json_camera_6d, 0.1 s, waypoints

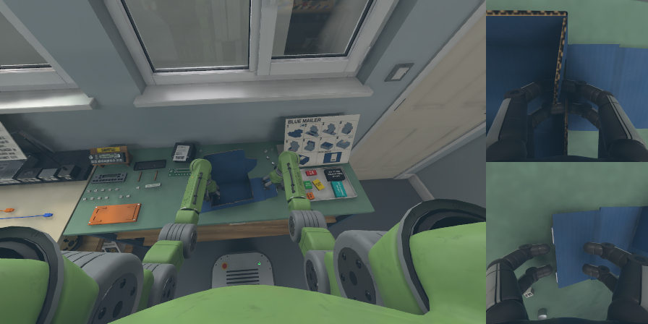R 166 138 929, -17 58 79, -96 7 -26, 45, tips 18 -30 131, 18 30 131, -18 31 130, -18 -30 131. L -176 199 900, 4 69 73, -98 16 -9, 0, tips 18 -3 136, 18 -16 138, -18 -7 129, -18 7 129. Base. Camera 862, 0 -56 -83
{"right": {"position": [0.166, 0.138, 0.929], "rotation": [0.210, 0.808, -0.551, -0.963, 0.073, -0.259], "gripper": 0.045, "thumb": [0.018, -0.030, 0.131], "index": [0.018, 0.030, 0.131], "middle": [-0.018, 0.031, 0.130], "ring": [-0.018, -0.030, 0.131]}, "left": {"position": [-0.176, 0.199, 0.900], "rotation": [0.182, 0.709, -0.681, -0.982, 0.162, -0.094], "gripper": 0.000, "thumb": [0.018, -0.003, 0.136], "index": [0.018, -0.016, 0.138], "middle": [-0.018, -0.007, 0.129], "ring": [-0.018, 0.007, 0.129]}, "base": [0.000, 0.000, 0.000]}

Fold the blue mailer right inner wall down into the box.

{"right": {"position": [0.155, 0.147, 0.941], "rotation": [0.210, 0.809, -0.550, -0.963, 0.074, -0.259], "gripper": 0.044, "thumb": [0.018, -0.030, 0.131], "index": [0.018, 0.030, 0.131], "middle": [-0.018, 0.031, 0.131], "ring": [-0.018, -0.030, 0.131]}, "left": {"position": [-0.177, 0.211, 0.908], "rotation": [0.184, 0.709, -0.680, -0.982, 0.154, -0.105], "gripper": 0.000, "thumb": [0.018, -0.017, 0.126], "index": [0.018, -0.002, 0.137], "middle": [-0.018, 0.003, 0.124], "ring": [-0.018, -0.004, 0.124]}, "base": [-0.001, 0.000, 0.000]}
